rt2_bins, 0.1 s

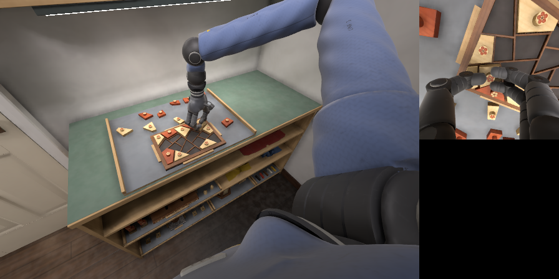R 698 -323 875, 1 1 -100, -39 92 0, 7, tips 0 -17 159, 15 12 160, -15 13 160. Base. Camera 125 -48 1433, 59 -35 -73, -51 -86 0

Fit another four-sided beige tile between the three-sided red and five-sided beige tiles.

0 128 128 126 128 128 128 251 128 128 128 128 128 128 128 128 128 128 128 128
